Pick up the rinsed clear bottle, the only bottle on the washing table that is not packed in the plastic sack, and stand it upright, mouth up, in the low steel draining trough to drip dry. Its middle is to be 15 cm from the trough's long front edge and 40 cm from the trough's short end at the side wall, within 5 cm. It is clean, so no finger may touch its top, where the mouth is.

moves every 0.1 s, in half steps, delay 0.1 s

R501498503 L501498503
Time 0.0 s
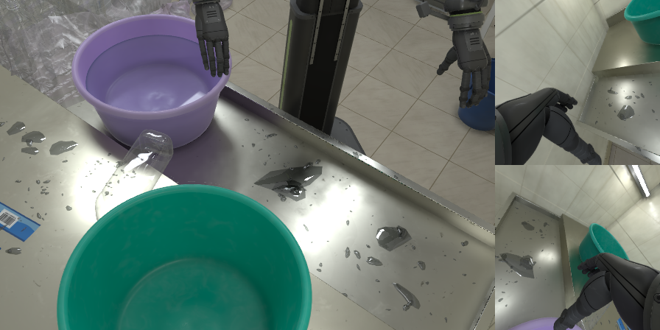C551 R488678469500600500526500403081t513490603i518589604m503590605r489590602l476588586e475585546 L607670440500600500474500597081t513510603i518411604m503410605r489410602l476412586e660610510

Rt500499500i500502500
Rt500493497i500508496m500505498r500502499
Rt500486493i500514492m500511494r500508496l500504497
Rt499484489i500518488m500516489r500512493l499510493
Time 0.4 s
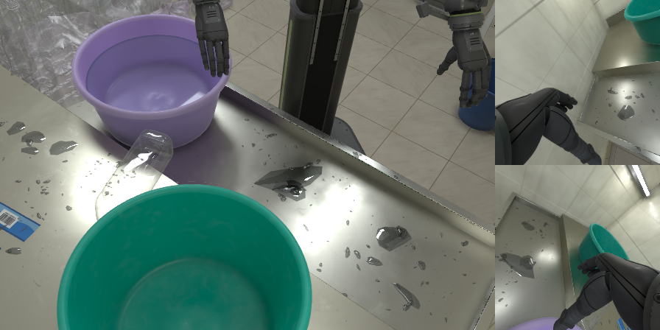C551 R488678468500600500526500403081t512488603i518590604m503591605r489590602l476588586e475585546 L607670440500600500474500597081t513510603i518411604m503410605r489410602l476412586e659610510

Rt500486489i500515489m500515488r500518488l498515486
Rt500492492i500511490m500511491r500513490l498513488
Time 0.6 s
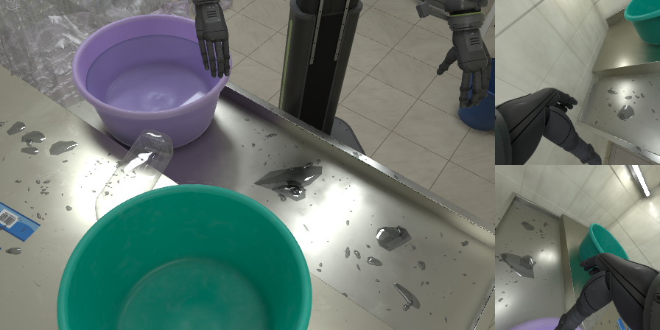C551 R488678468500600500526500403081t512477597i518600599m503600600r489597599l476591584e475585546 L607670440500600500474500597081t513510603i518411604m503410605r489410602l476412586e659610510

Rr500508493
hold
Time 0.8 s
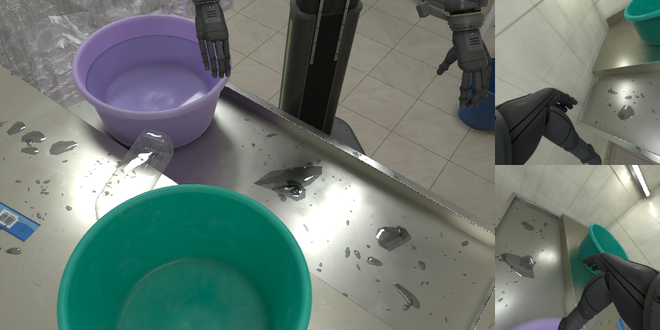C551 R488678468500600500526500403081t512470591i518608594m503608592r489608591l475600576e475585546 L607670440500600500474500597081t513510603i518411604m503410605r489410602l476412586e659610510

Ri500499500m500500501r500499500
R499500502498500499500t500505505i500494505m500494505r500494505l502495505
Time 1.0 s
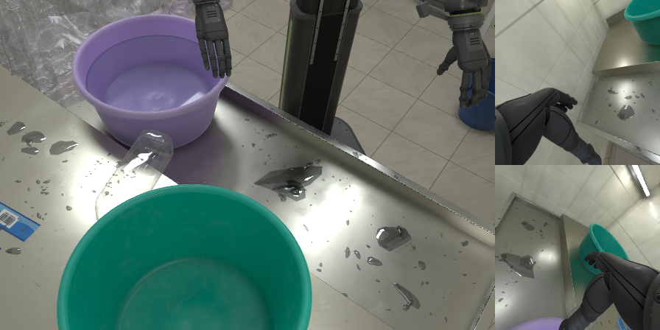C551 R488678468500600500526500403081t512469589i518610590m503611591r489610588l475603573e475585546 L607670440500600500474500597081t513510603i518411604m503410605r489410602l476412586e659610510

R497502501495502496500t500510508i500489508m500489508r500490508
R490506499490504492500t500506506i500498501m500499500r500495504l501498502
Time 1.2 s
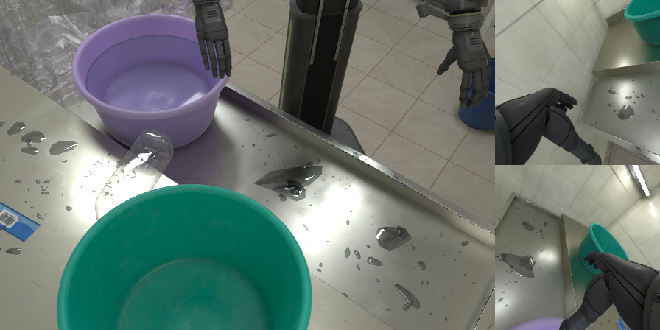C551 R488678468500600500526500403081t512470590i518608592m503609592r489608590l475602574e475585546 L607670440500600500474500597081t513510603i518411604m503410605r489410602l476412586e659610510

R480512496483508488500t501511506i500494502m500498500r500496503l499500500
R470518488476512484500t500499499i500497502m500496503r500498502l499500500
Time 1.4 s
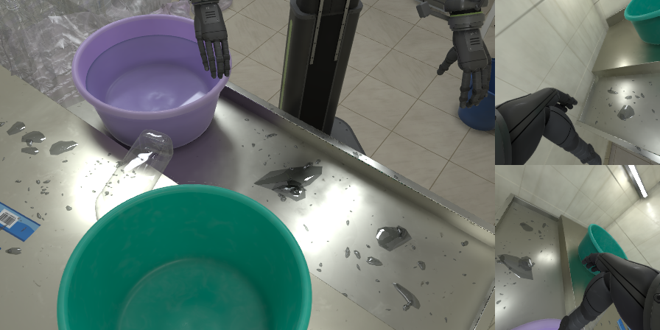C551 R487679468502600498525497403081t512477596i518602596m503603596r489602595l477597579e473587548 L607670440500600500474500597081t513510603i518411604m503410605r489410602l476412586e659610510

R463524486470516482500t500499499i500498502m500496503l500499500
R460530480469520479500t500499500i500499502m500497504r500499501
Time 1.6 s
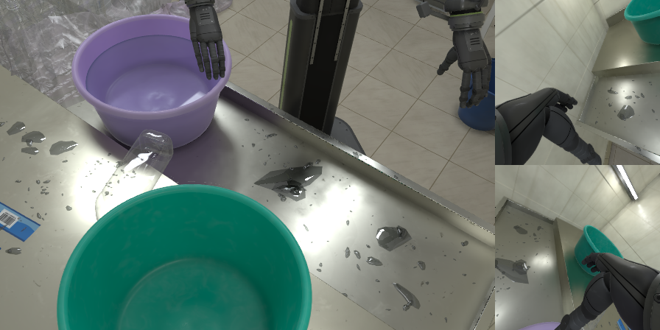C551 R485680467505600493523492403081t513480598i518601596m503604595r489602595l476597579e469592551 L607670440500600500474500597081t513510603i518411604m503410605r489410602l476412586e659610510

R456532479469522479500t500502501i500499500m500499500
R458532475472526478500t501514506i500492504m500495502
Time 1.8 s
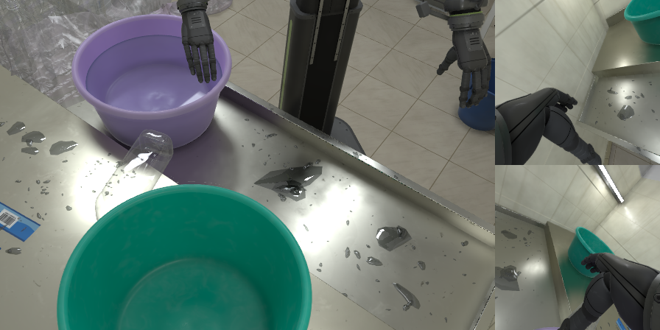C551 R481682465512598481515480403081t513478597i518600597m503601598r489601597l477595580e464601555 L607670440500600500474500597081t513510603i518411604m503410605r489410602l476412586e659610510

R456532473473528479500t500500501i500500501m500499500
R458530474475532479500t500505502i500498501m500498501
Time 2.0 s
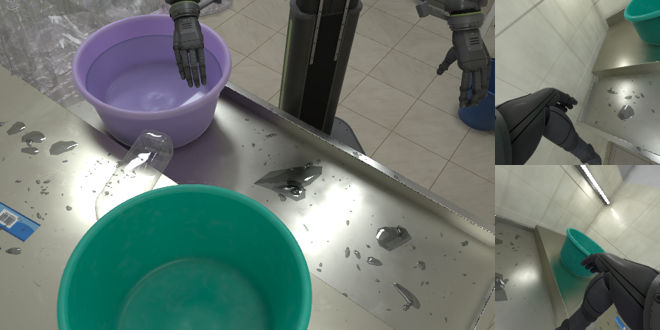C551 R477685462517594472507470405081t513482599i517598598m503599599r489601597l477595581e460610558 L607670440500600500474500597081t513510603i518411604m503410605r489410602l476412586e659610510

R459530472477536482500t500494497i500503498m500502500l499503498
R459528472480538483500i500502499
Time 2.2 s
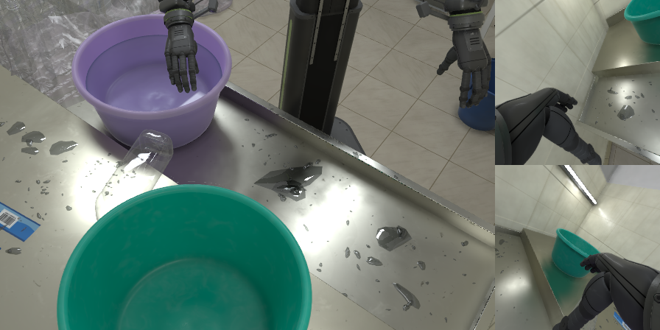C551 R473688459520591463496463407081t513484600i517597599m503598599r489601597l477595581e457618560 L607670440500600500474500597081t513510603i518411604m503410605r489410602l476412586e660610510

R459526472485540482500
R461524470489542484500
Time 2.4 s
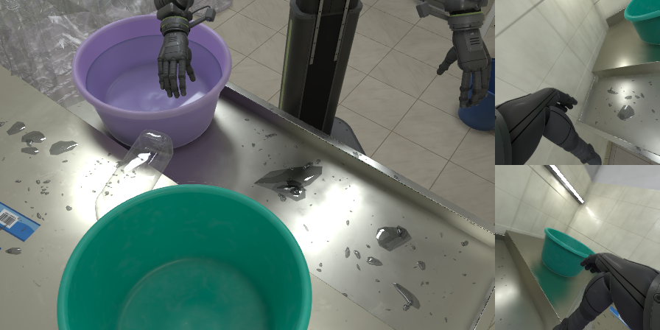C551 R470691456520587455484458411081t513481599i518598598m503599600r489601597l476597579e456624560 L607670440500600500474500597081t513510603i518411604m503410605r489410602l476412586e660610510

R463522471490542484500
R465522472494544485500
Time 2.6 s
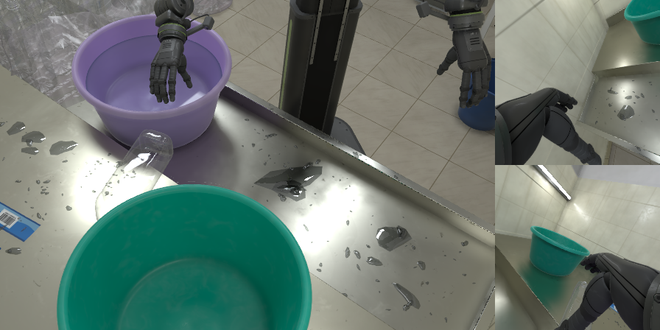C551 R466693453520584449471456415081t513480598i518599598m503600600r489601597l476597579e455626557 L607670440500600500474500597081t513510603i518411604m503410605r489410602l476412586e660610510

R467520472497544484500
R469518473501544485500
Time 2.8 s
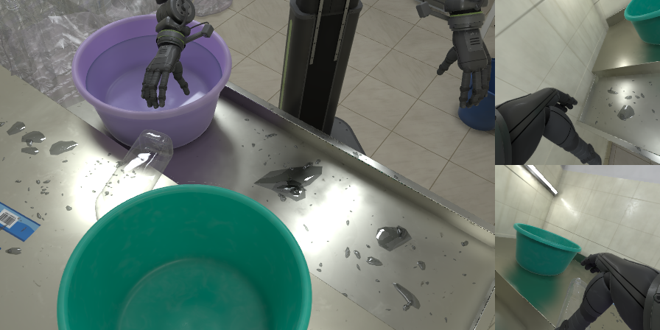C551 R463695450517582445458456421081t513480598i518599598m503600600r489601597l476597579e455627554 L607670440500600500474500597081t513510603i518411604m503410605r489410602l476412586e660610510

R471516473503544486500
R473514472504544487500
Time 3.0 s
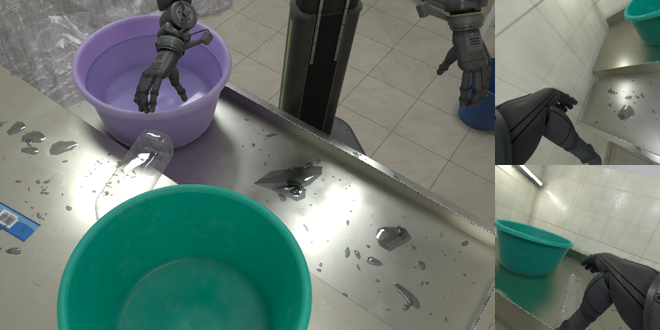C551 R460697448514581443446458427081t513480598i518599598m503600600r489601597l476597579e454627549 L607670440500600500474500597081t513510603i518411604m503410605r489410602l476412586e660610510

R475514473506544487500
R477514475508544488500
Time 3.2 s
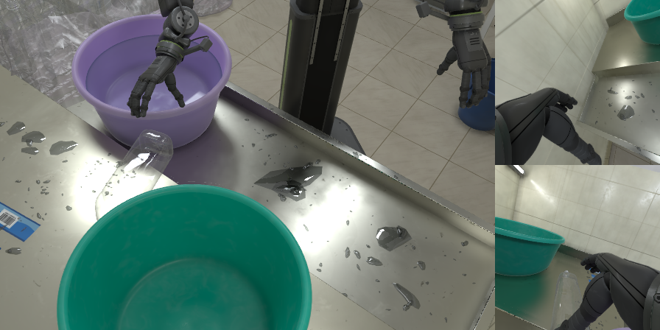C551 R457698445510581443435461434081t513480598i518599598m503600600r489601597l476597579e454628545 L607670440500600500474500597081t513510603i518411604m503410605r489410602l476412586e660610510

R477512475511544487500
R478512476513544487500
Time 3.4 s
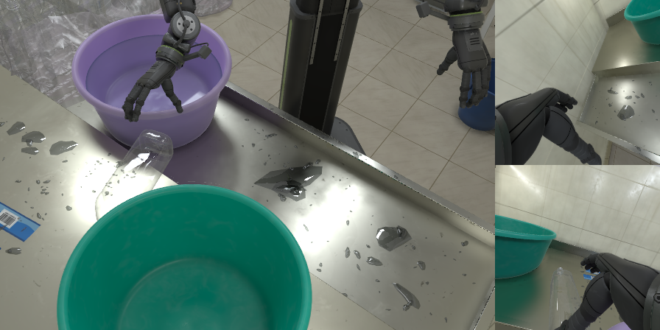C551 R455699443505582443426465443081t513480598i518599598m503600600r489601597l476597579e454630541 L607670440500600500474500597081t513510603i518411604m503410605r489410602l476412586e660610510

R481510475513544487500
R482510477513544485500
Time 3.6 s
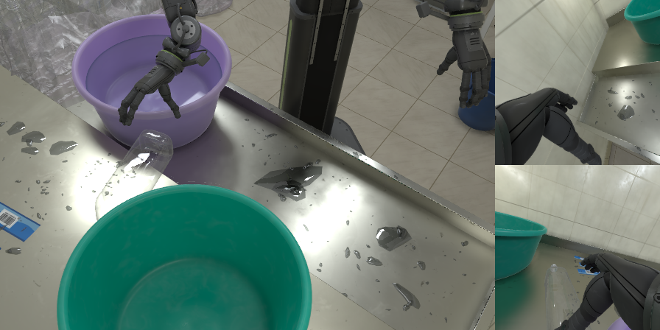C551 R452701440502584446417471452081t513480598i518599598m503600600r489601597l476597579e455631538 L607670440500600500474500597081t513510603i518411604m503410605r489410602l476412586e660610510

R482510477515542486500
R482510477515540486500
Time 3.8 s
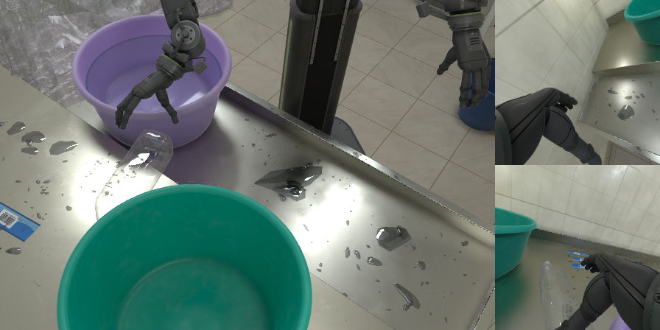C551 R450702438498586449411476462081t513480598i518599598m503600600r489601597l476597579e455634534 L607670440500600500474500597081t513510603i518411604m503410605r489410602l476412586e660610510

R482510477517540487500
R484510478517540487500
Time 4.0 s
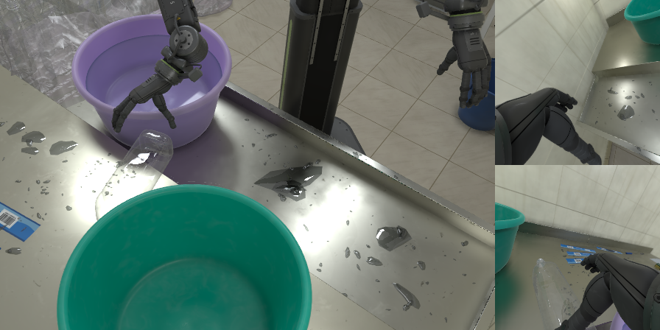C551 R449703436496589454406481473081t513480598i518599598m503600600r489601597l476597579e456636530 L607670440500600500474500597081t513510603i518411604m503410605r489410602l476412586e660610510

R484508478518540485500
R486508479520540485500
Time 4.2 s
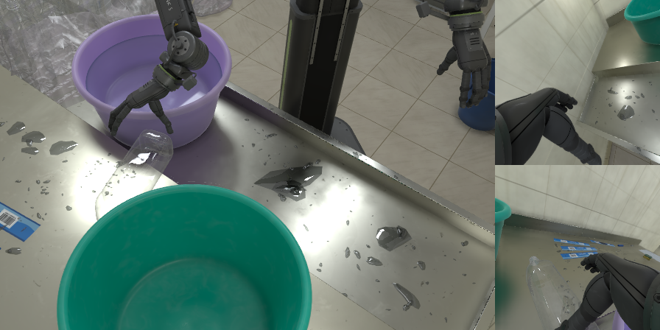C551 R447704435495590458403486480081t513480598i518599598m503600600r489601597l476597579e457639525 L607670440500600500474500597081t513510603i518411604m503410605r489410602l476412586e660610510

R485508480520540485500
R487510481520538484500
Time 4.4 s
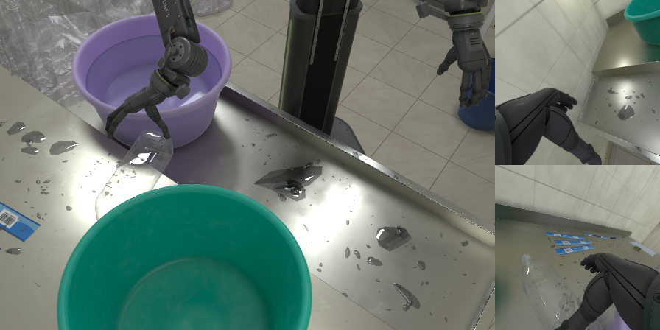C551 R445705432495593465400492494081t513480598i518599598m503600600r489601597l476597579e459642520 L607670440500600500474500597081t513510603i518411604m503410605r489410602l476412586e660609510

R487512483520538484500
R490516486522536484500e544516426
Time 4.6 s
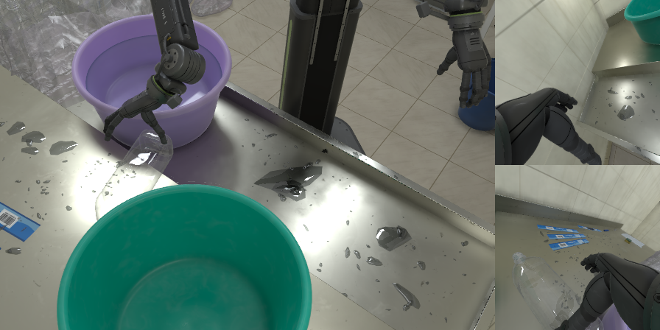C551 R444706431495596471400497506081t513480598i518599598m503600600r489601597l476597579e462644515 L607670440500600500474500597081t513510603i518411604m503410605r489410602l476412586e660609510

R491516489520532484500e545500427
R491510489517528487500e547492429
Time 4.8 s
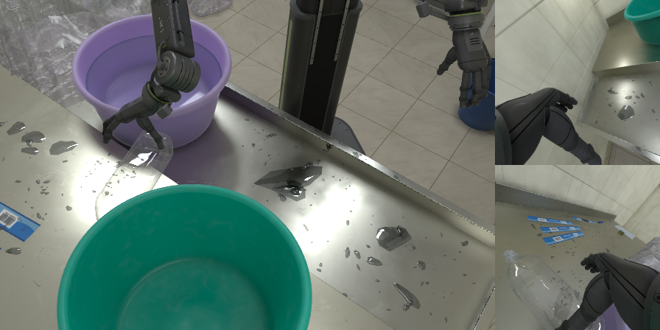C551 R443708429498598478401502517081t513480598i518599598m503600600r489601597l476597579e465647510 L607670440500600500474500597081t513510603i518411604m503410605r489410602l476412586e660609510

R492506491515522488500e545492441
R495504496509518490500e537496453
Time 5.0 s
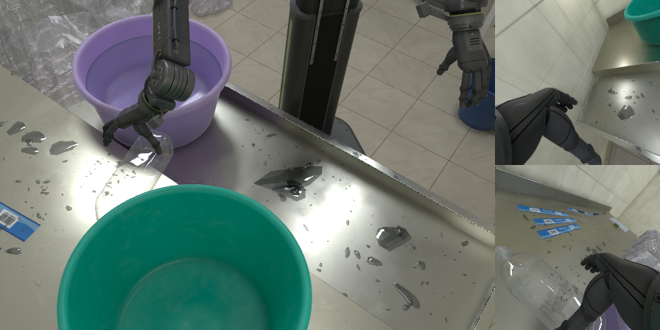C551 R442710428501599484404505526081t513480598i518599598m503600600r489601597l476597579e469646504 L607670440500600500474500597081t513510603i518411604m503410605r489410602l476412586e660610510

R498502499506512494500
R499502502503506497500
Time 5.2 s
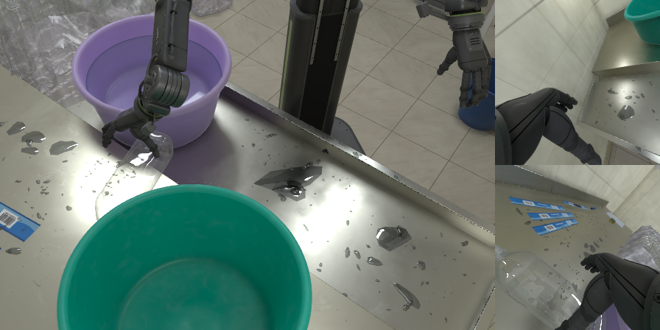C551 R442711428504599487405508532081t513480598i518599598m503600600r489601597l476597579e472645500 L607670440500600500474500597081t513510603i518411604m503410605r489410602l476412586e660609510

hold
hold
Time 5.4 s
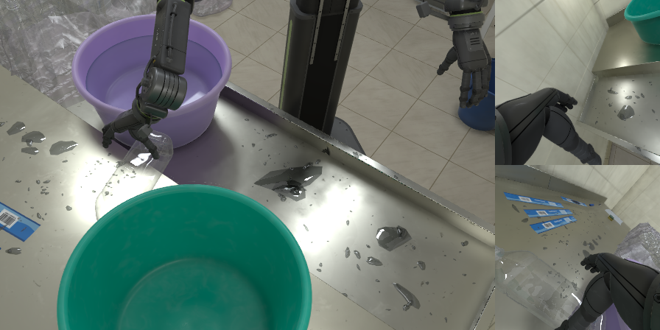C551 R441711427505599488406509534081t513480598i518599598m503600600r489601597l476597579e473645498 L607670440500600500474500597081t513510603i518411604m503410605r489410602l476412586e660609510

R503498503500500500500
hold
hold
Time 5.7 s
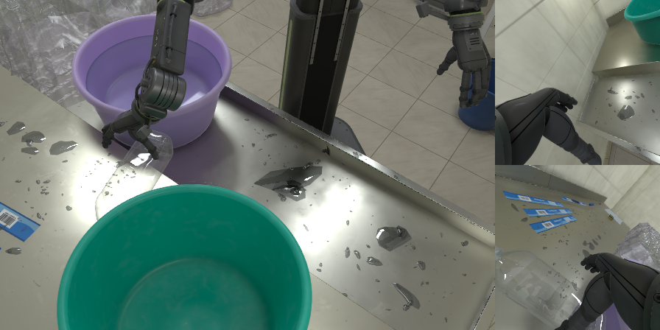C551 R441711427505599489406509534081t513480598i518599598m503600600r489601597l476597579e473645498 L607670440500600500474500597081t513510603i518411604m503410605r489410602l476412586e660609510

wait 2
R503496505
R502496507
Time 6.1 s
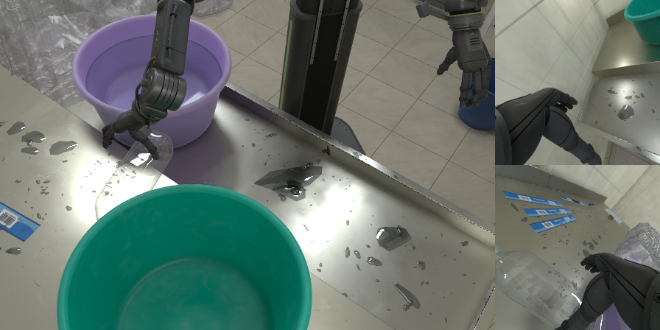C551 R441711427505599489406509534081t513480598i518599598m503600600r489601597l476597579e473645498 L607670440500600500474500597081t513510603i518411604m503410605r489410602l476412586e660609510

hold
hold
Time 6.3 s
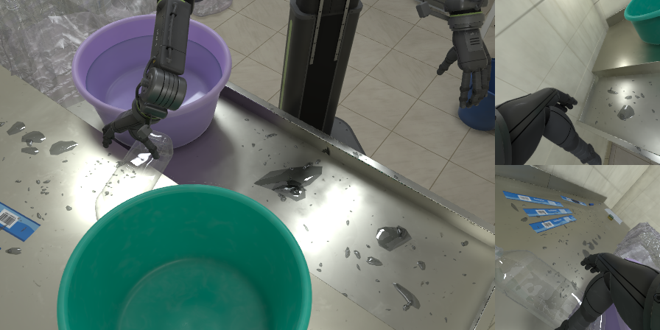C551 R442711428505599489406509534081t513480598i518599598m503600600r489601597l476597579e473645498 L607670440500600500474500597081t513510603i518411604m503410605r489410602l476412586e660609510

hold
R502506501499500502500t500502501i500496502m500497502r500495502l500497502
R503516497500498506500t500508505i500493504m500495504r500493504l500492506
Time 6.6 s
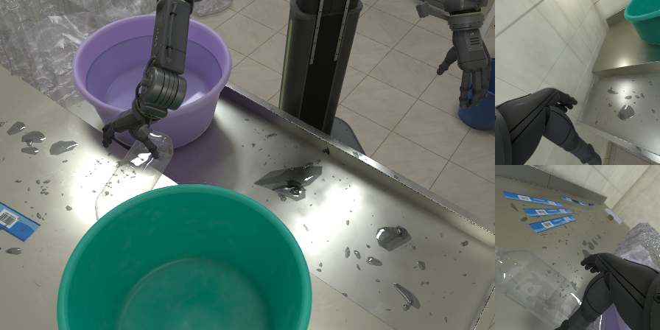C551 R442711428505599489406509534081t513480598i518599598m503600600r489601597l476597579e473645498 L607670440500600500474500597081t513510603i518411604m503410605r489410602l476412586e660609510

R503538492500498513500t500509505m500494503l500496504
R503554491499498515500i500495503m500494503r500495503l500495504
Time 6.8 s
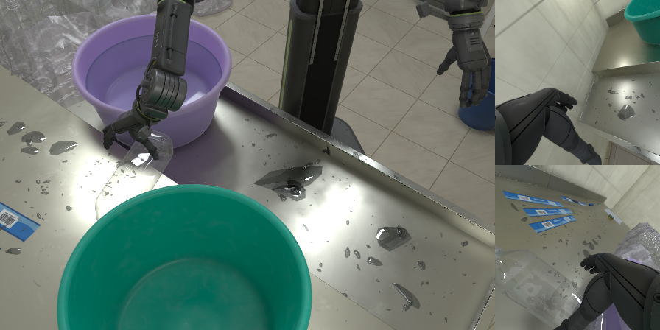C551 R441712427504599489406508534081t513482599i517596600m503597601r489597598l476594581e473646498 L607670440500600500474500597081t513510603i518411604m503410605r489410602l476412586e660609510

R501560490498498512500i500498501m500498500r500495502l500496503
R501556492499498508500t500507502i500498500m500498500r500495502l501495503
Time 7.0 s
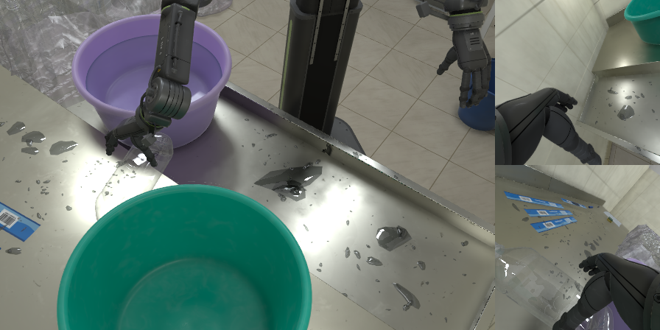C551 R441717426500599489406504533081t513488602i517593602m503594603r490593601l476591583e476648495 L607670440500600500474500597081t513510603i518411604m503410605r489410602l476412586e660609510

R501542496t500501500i500498501m500498501r500498501l501498502
R502528501t500502501i500497502m500496502r500495500l500497502
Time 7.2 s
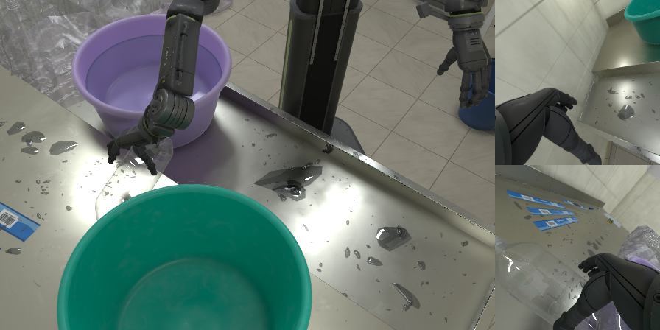C551 R441721425498599489406502533081t513489603i517591603m503593603r490591601l476589585e479651493 L607670440500600500474500597081t513510603i518411604m503410605r489410602l476412586e660609510

Rr500495500l500498501
Ri500496502m500496501r500495500l500496502
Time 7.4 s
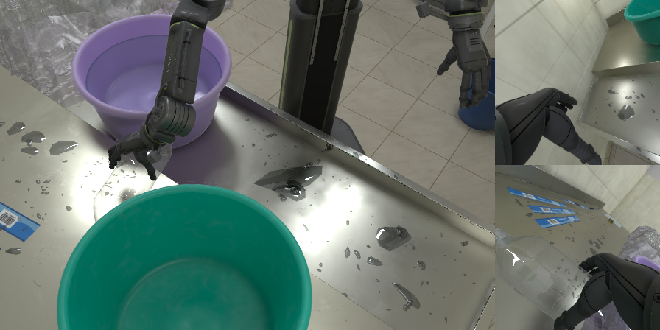C551 R441725425496599489405500533081t513491603i517590604m503591604r490588602l477586587e481653492 L607670440500600500474500597081t513510603i518411604m503410605r489410602l476412586e660609510

Rt500498499i501500500m500495500r500495500l500499500
R501500503m500495500r500495500 L501500503
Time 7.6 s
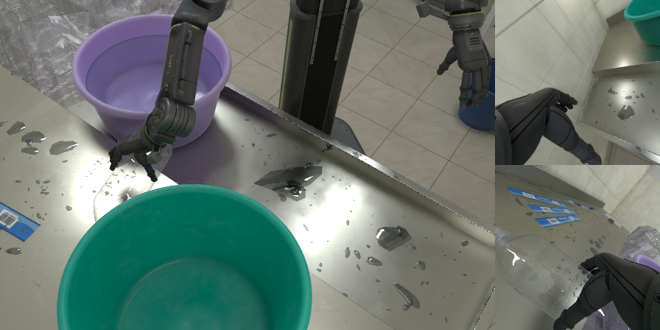C551 R441726425496599489405500533081t513490603i518590604m503588605r490585602l477584588e481654492 L607670440500600500474500597081t513510603i518411604m503410605r489410602l476412586e660609510

Ri500501500m500495500r500495500
Rm500495500r500495500
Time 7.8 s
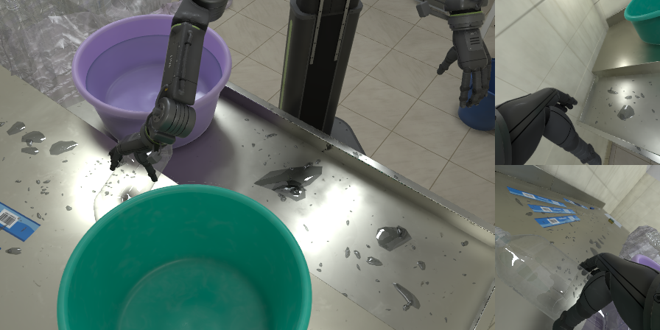C551 R441726425496599489405500533081t513488603i518590604m503585605r490582602l477583588e481654492 L607670440500600500474500597081t513510603i518411604m503410605r489410602l476412586e660609510

Rm500495500r500500501
Rm500495500r500501500
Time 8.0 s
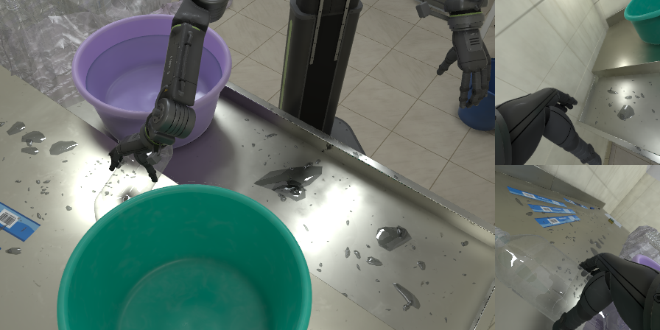C551 R441726425496599489405500533081t513487602i518590604m503582605r490580602l477582589e481654492 L607670440500600500474500597081t513510603i518411604m503410605r489410602l476412586e660609510

Rm500499500
Rt499506502i500497501m500499500l500498501
Rt500512503i500494502m500497500r500499500
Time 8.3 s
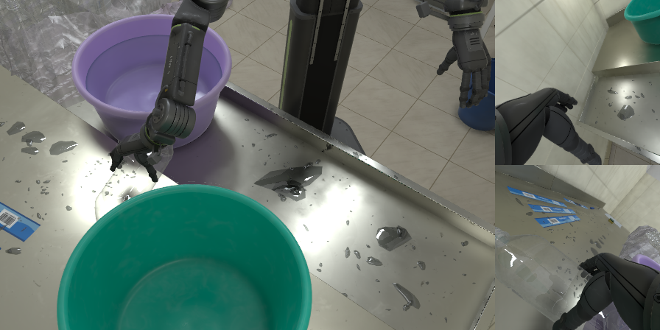C551 R441726425496599489405500533081t513487602i518589604m503580605r490580602l477582589e481654492 L607670440500600500474500597081t513510603i518411604m503410605r489410602l476412586e660609510

Rt500517504i500492502m500495500r500498500
Ri500494501
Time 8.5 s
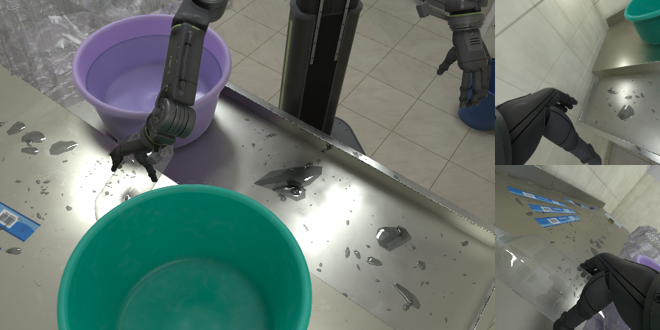C551 R441726425496599489405500533081t513490603i518586605m503580605r490580602l477581589e481654492 L607670440500600500474500597081t513510603i518411604m503410605r489410602l476412586e660609510

Rt500518504i500491502m500490500r500497500
Rt499516503i500493501l500498501
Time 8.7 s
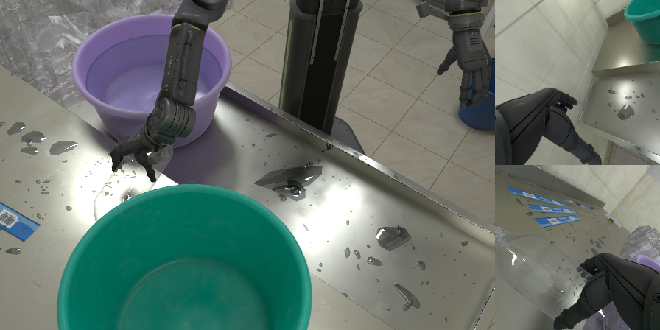C551 R441726425496599489405500533077t514492604i518583606m503580605r490580602l477581589e481654492 L607670440500600500474500597081t513510603i518411604m503410605r489410602l476412586e660609510

Rr500497500
R501494503i500495501r500497500e508492496 L501494503
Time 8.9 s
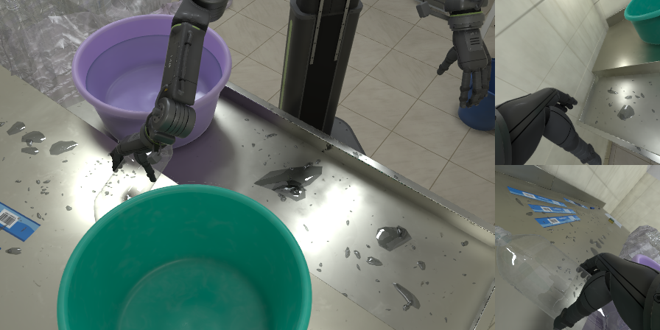C551 R441726425497599489405500533075t514492604i518582606m503579605r489579602l477580590e481654492 L607670440500600500474500597081t513510603i518411604m503410605r489410602l476412586e660609510

R501482503499500502500e506480494 L501482503e498488499
R501464503r500496501l500498501e504466495 L501464503e498470499
